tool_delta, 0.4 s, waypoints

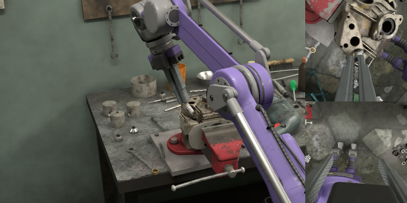R 424 298 1157, 0 100 0, 97 0 25, 80. L 44 517 1228, 32 94 -13, 81 -35 -48, 5. Camera 1576, -3 39 92, 100 7 0

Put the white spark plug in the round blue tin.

R501500500 L501496499488505411495
